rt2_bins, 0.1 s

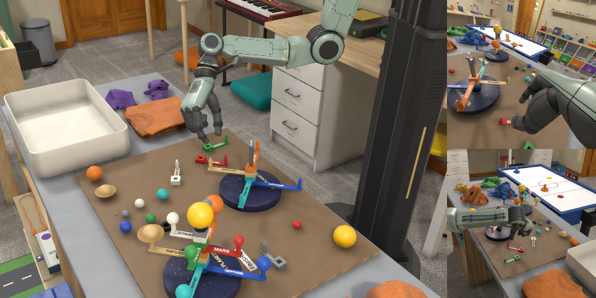R 549 126 870, -25 28 -93, 74 67 0, 20, tips 20 28 148, 20 82 150, 8 52 88, -13 49 79. Base. Camera 691 1274 1543, -13 -84 -53, -99 16 0

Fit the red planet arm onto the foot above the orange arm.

0 135 124 122 128 128 141 209 128 128 128 128 128 128 128 128 128 128 128 128 128 128 128
